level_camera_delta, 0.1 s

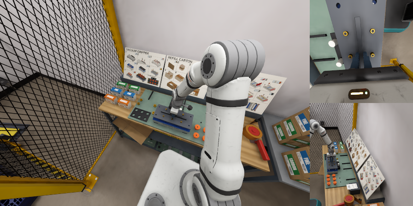R 142 670 414, 0 100 0, -37 0 -93, 12. Base. Camera 1573, 0 79 62, 100 0 0

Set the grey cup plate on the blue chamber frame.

R500505500500500500488 B500500500
